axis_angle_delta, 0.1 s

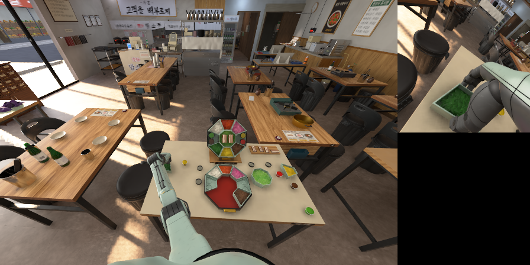R 422 633 840, 0 1 -100, 85 52 0, 76, tips 20 9 149, 31 104 150, 8 105 150, -13 49 71. Base. Head 38 40. Camera 97 53 1684, 60 47 -64, 61 -79 0

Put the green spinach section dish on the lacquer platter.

position: 0.0 0.0 1.4; rotation: 0.73 -0.62 0.29 0.1; gripper: 6.1; thumb: 0.1 1.5 -0.1; index: 0.0 -0.8 0.0; middle: 0.0 -0.8 -0.1; ring: 0.0 0.1 -0.2
base: 0.0 0.0 0.0
